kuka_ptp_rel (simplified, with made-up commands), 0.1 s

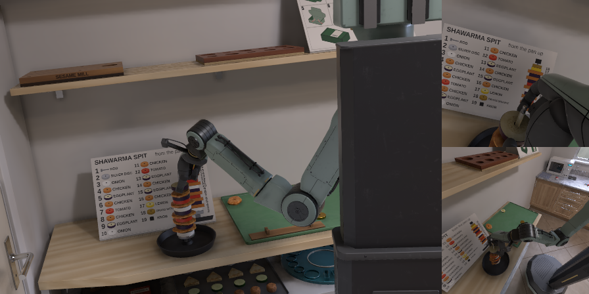R joints -71 23 106 -26 -93 62, 359 567 1085, -1 36 -93, 100 9 3, 29, tips 22 23 132, 21 89 133, 8 54 77, -14 51 69. Torso joints 748. Base. Camera -1034 226 1617, 95 13 -28, 11 -99 -9

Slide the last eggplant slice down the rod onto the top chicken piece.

GRIP(27.3)
SET_thumb({thumb_x -0.2, thumb_y -1.5, thumb_z 0.4})
SET_index({index_x 0.0, index_y 1.0, index_z 1.0})
